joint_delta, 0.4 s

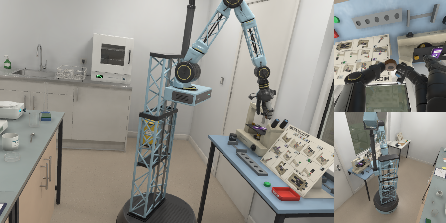R joints 0 19 15 135 -8 7 -94, 582 140 311, 31 14 -94, -42 91 0, 28, tips 0 -25 175, 30 96 176, 0 26 177, -30 96 176. Torso joints 714. Base. Camera 669 -1648 683, -38 89 -25, 90 43 13

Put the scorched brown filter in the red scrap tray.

R582560481476480468486485t500515495i500500500m500476491r500499500 B500500500
